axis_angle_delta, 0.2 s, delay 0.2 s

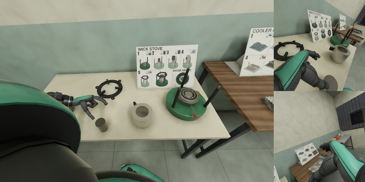R 301 -483 469, 76 49 -43, 65 -63 43, 96, tips 15 -12 123, 21 106 124, 4 106 125, -13 107 122, -28 104 102. L 271 401 105, 1 -77 -64, -100 -1 0, 88, tips 15 4 125, 24 -99 126, 6 -99 125, -10 -40 66, -22 -39 60. Base. Head 30 43. Camera 108 42 597, 57 37 -73, 50 -87 -4

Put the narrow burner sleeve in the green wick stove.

right position: 0.0 0.0 0.0
left position: -0.5 0.4 0.0; rotation: 0.10 0.03 -0.99 1.5; gripper: 8.8; thumb: 0.0 0.0 0.0; index: 0.0 0.0 0.0; middle: 0.0 0.0 0.0; ring: 0.0 0.0 0.0; little: 0.0 0.0 0.0
